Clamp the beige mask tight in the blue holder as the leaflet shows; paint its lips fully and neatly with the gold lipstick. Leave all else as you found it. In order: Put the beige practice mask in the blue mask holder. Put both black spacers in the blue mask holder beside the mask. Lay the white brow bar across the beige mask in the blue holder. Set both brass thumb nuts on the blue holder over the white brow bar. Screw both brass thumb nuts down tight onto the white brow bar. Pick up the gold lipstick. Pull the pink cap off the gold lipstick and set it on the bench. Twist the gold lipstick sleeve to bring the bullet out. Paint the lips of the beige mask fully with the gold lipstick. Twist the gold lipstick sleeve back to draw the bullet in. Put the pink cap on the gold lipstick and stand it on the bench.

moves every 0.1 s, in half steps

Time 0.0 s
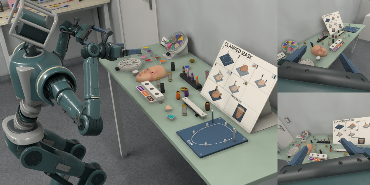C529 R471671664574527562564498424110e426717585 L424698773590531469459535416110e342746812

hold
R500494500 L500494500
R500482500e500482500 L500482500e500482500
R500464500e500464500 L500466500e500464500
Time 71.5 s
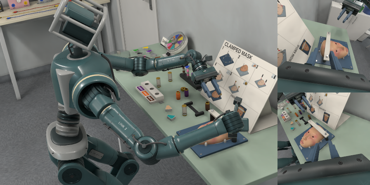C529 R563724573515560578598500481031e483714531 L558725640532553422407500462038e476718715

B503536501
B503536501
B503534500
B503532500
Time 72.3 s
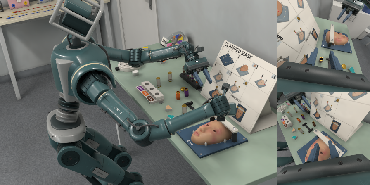C529 R558724600515560578598500481031e478714558 L553725667532553422407500462038e470718742

B501514500
B501509500
hold
hold
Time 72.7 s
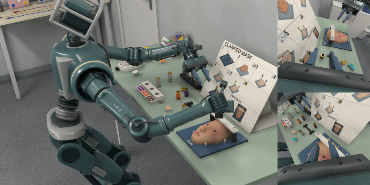C529 R557724604515560578598500481031e477713562 L552725672532553422407500462038e470718747

hold
hold
hold
R490506542490492494515 L501504545505484511508
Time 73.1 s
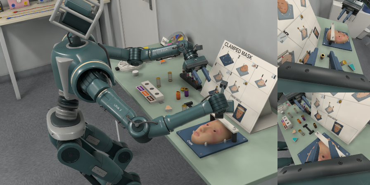C529 R557724604515560578598500481031e477713562 L552725671532553422407500462038e470718746

R482510581480484487500 L500508591510468524500
R476512599476482486500 L500508612511462528500
R477510597476482486500 L499508610511462528500
R477512595476482486500 L499508608513462528500
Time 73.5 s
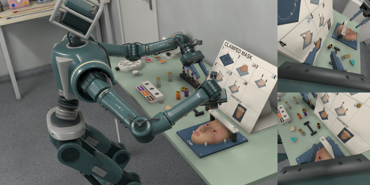C529 R553727623512572569599489494046e480715565 L552727693540566436422488439046e466715759

R477512597476480486500 L499510610513460526500
R477510597476478488500 L499508610510460524500
R477510597477480489500 L499508608510458522500
R477510595477480489500 L499508608511456520500
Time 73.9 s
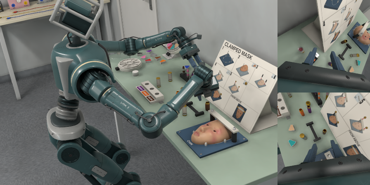C529 R548730644510582556597480512046e487716574 L552728717543578455447481417046e463711769

R477510595477478489500 L499508608511456518500
R479510594477476491500 L499508610510456516500e484488527
R479512594477476491500 L498506612510456514500e486490524
R479512594478478493500 L497506610511454512500
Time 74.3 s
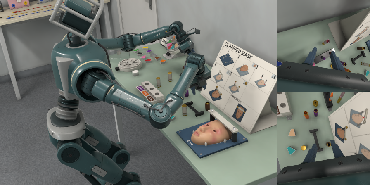C529 R544733664507591542592478533046e497716590 L552730741545586475480483404046e459708776

R476510593478478493500 L499506608511454510500
R477510595478476493500 L497510610510454508500
R479510594476476496500 L497512610511454503500
R479510594477476498500 L497516608511454501500
